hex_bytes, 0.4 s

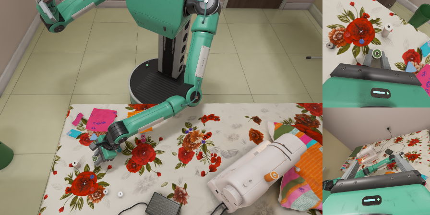R -300 350 611, 57 29 -77, -81 36 -46, 110. L -279 872 270, -58 75 -32, -48 0 88, 24. Camera 903, 2 84 54, 100 -2 0

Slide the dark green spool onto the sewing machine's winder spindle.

8008008018008008000008797E873C8117F97EBDAF
